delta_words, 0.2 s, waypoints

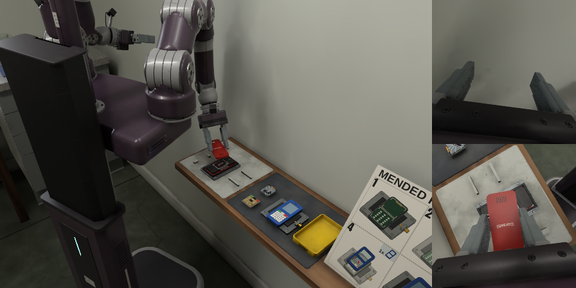R 4 743 1053, 20 84 -51, -94 1 -35, 49. L -285 471 1400, 75 29 60, 66 -26 -70, 94. Base. Camera 821, 0 57 82, 100 0 0

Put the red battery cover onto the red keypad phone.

R right 1 down 1 near 8 tipaway 1 cw 14 close 6 L right 0 B500500500
